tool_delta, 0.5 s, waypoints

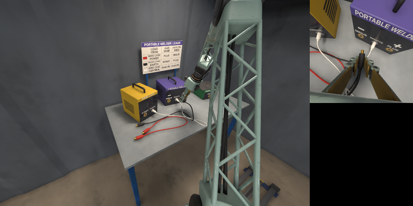R 261 542 912, -25 93 26, 76 2 65, 23. Base. Camera 678, 0 54 84, 100 0 0

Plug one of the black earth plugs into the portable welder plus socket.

R491614532484500535477 B500500500
